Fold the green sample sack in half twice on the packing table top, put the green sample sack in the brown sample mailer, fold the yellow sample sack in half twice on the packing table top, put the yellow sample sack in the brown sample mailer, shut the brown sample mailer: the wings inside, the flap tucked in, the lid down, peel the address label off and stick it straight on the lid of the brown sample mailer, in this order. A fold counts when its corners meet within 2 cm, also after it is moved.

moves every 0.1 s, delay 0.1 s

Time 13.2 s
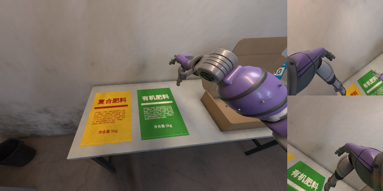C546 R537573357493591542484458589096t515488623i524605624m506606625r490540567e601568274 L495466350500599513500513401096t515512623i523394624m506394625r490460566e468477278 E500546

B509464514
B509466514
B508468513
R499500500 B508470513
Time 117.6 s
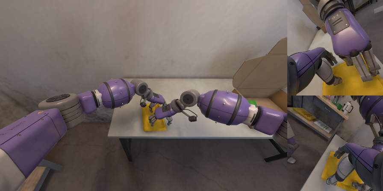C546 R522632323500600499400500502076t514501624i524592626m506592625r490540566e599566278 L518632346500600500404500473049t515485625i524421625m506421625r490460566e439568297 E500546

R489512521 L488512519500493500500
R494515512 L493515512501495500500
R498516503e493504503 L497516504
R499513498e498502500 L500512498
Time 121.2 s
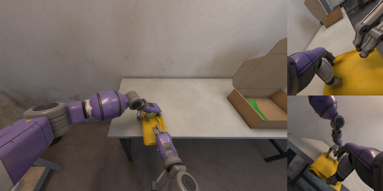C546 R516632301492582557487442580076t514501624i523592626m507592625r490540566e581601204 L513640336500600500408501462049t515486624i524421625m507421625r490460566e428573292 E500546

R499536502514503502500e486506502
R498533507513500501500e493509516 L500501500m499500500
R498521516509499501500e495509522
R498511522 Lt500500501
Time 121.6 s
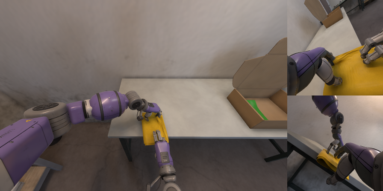C546 R516645303494569572494428569076t514501624i523592626m507592625r490540566e574604204 L513640336500600500408500462050t515486624i524421625m507421625r490460566e428573292 E500546

R498502522
R499501516 Lm500500501
R499500509
hold
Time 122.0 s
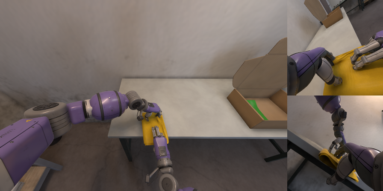C546 R515648311493567574494426567076t514501624i523592626m507592625r490540566e571607210 L513640336500600500408500462049t515485625i524421625m506421625r490460566e429573292 E500546

Lm500499500
Lt500500499
Rm500499500
Rt501504500i500497500m500495500 L499499500
R500499499 L500494500
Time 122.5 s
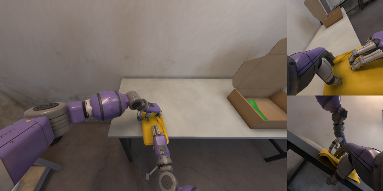C546 R515648312493567574494426567076t514501624i523592626m507592625r490540566e571607211 L513640336500600500408500462049t515486624i524421625m506421625r490460566e429573292 E500546

R500498498t500504500i500497500m500495500 L499486500
R501498497t500504500i500497500m500495500 L497479500500499500500
R501498498t500504500i500497500m500495500 L489476500499495499500
R500498498t500504500i500496500m500495500 L480476499498491498500e476488497
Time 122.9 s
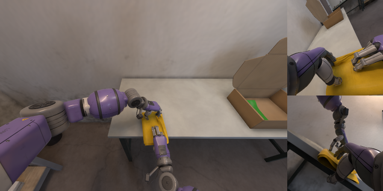C546 R515647311493567574494426567067t515506624i523589626m507586625r490540566e571607210 L512635335500600500408500461050t515486624i524421625m506421625r490460566e426571292 E500546

R500497498t500504500i500496500m500495500 L471477499498487498500
R500497498t500504500i500496500m500495500 L464478499497484498500
R500498498t500504500i500496500m500495500 L461479499497483497500
R500498497t500504500i500496500m500495500 L460481498497483497500
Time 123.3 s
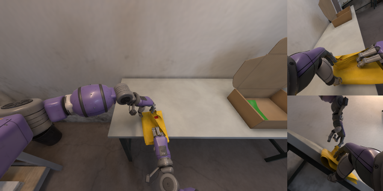C546 R515646310493567574494426567056t515511624i523584626m507580625r490540566e572606209 L502625335503600498416502446050t515486624i524421625m506421625r490460566e414566289 E500546

R500498497t500504500i500496500m500495500 L461482499497483497500
R500498498t500504500i500495500m500495500 L460483500497482497500
R500498498t500504500i500495500m500495500 L460484500497483497500
R500497498t500504500i500495500m500495500 L459483499497483497500
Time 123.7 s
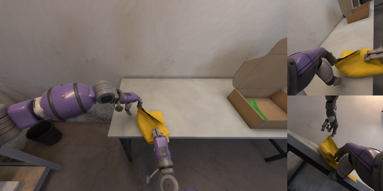C546 R515645309493567574494426567046t515515624i523579626m507574625r490540566e572606208 L485617334509599495433503426050t515486624i524421625m506421625r490460566e400563279 E500546

R501497498t500504500i500494500m500495500 L460483499497483497500e474484477
R501498498t500504500i500494500m500495500 L459483499497482497500e476483477
R500498498t500505500i500494500m500495500 L461484500497483497500e479484477
R500497498t500505500i500494500m500495500 L462485500497484497500
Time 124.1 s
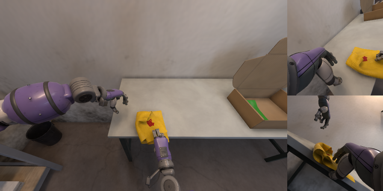C546 R516644308493567574494426567035t515520625i523572626m507568625r490540566e572605207 L468610334515599495454502411050t515486624i524421625m506421625r490460566e389557269 E500546

R500497498t500505500i500494500m500495500 L469487500498486498500
R500498497t500505500i500494500m500494500 L478491499498490499500
Rt500505500i500494500m500494500 L487494500499495499500
R501499498t500505500i500494500m500494500 L495498500
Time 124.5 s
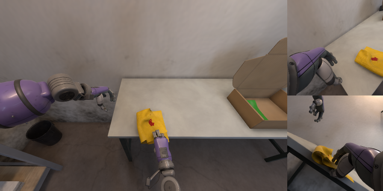C546 R516643307493567574494426567022t515525625i523564626m507561626r490540566e573605206 L455604334520598495473500404050t515486624i524421625m506421625r490460566e383552261 E500546

R501499498t500505500i500493500m500494500
R500498498t500505500i500493500m500494500
R500498498t500505500i500493500m500494500
R500499498t500506499i500493499m500494499
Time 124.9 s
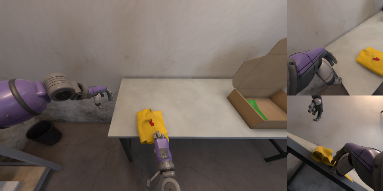C546 R516642306493567574494426567009t515531625i524557626m507554626r490540566e573605205 L453604334520598495474500403050t515486624i524421625m506421625r490460566e383551260 E500546

R500500498t500506500i500492499m499493499
R500500497t500506499m499496498
R500501498500500500500t500507499m499497498
R500501499t500505499i499497499m500495498
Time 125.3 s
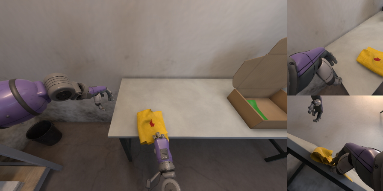C546 R516642306493567574494426567003t515534625i525551626m507552627r490540566e573604205 L453604334520598495474500403050t515486624i524421625m506421625r490460566e383551260 E500546

R500497500t501511497i498495498m499492497r500500499
R500491501498500500500t501517494i497492497m499489495r500500497
R500480504496500500500t502522492i497490496m498488494
R500470507495500499500r500500497
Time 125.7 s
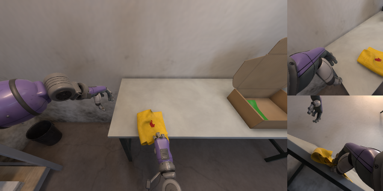C546 R516640306493567573494426567000t515534625i524548625m507550626r490540565e573604204 L453604334520598495474500403050t515486624i524421625m506421625r490460566e383551260 E500546

R500460513494501499500r500500497e495502501
R499453519492501499500i497493497e501506518
R498452525490500499500r500500497e504510538
R496452529488499499500r500501497e501512554
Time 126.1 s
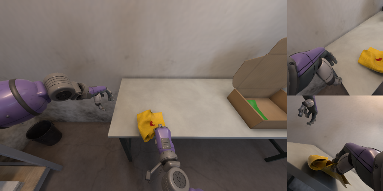C546 R516624311494574567494433574000t515536625i524547625m503547625r490540561e572605205 L453604334520598495474500403050t515486624i524421625m506421625r490460566e383551261 E500546

R496456533488499499500e493511563
R495458537488499499500r500501498e485507570
R496458537489500499500r500501498e479502572
R497455535491501499500e475495571
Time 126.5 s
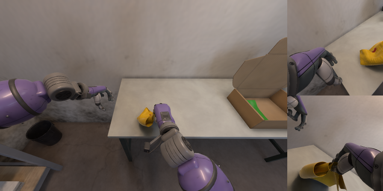C546 R514606324495584554493446584000t515536625i523547625m503547625r490541558e569609231 L453604334520598495474500403050t515486624i524421625m506421625r490460566e383551260 E500546

R498453529492502499500r500501499e478488568
R499450525494502500500r500501499e486477570
R500454526495503500500e496468567
R501458530495503500500e499463562
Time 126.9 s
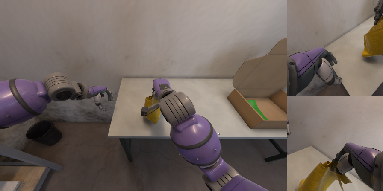C546 R513586336497590544494456590000t515536625i523547625m503547625r490542556e561604260 L453604334520598495474500403050t515486624i524421625m506421625r490460566e383551260 E500546

R501468538495503500500e501461552
R501481546495503500500e500464540
R501490544496503500500e503469529
R501495534498502500500e502478519
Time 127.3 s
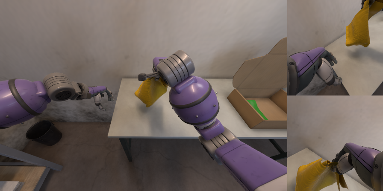C546 R514573352499593536498464593000t515536625i523547625m503547625r490543556e561589282 L453604334520598495474500403050t515486624i524421625m506421625r490460566e383551260 E500546

R501499519e501490509
R500500507
hold
hold
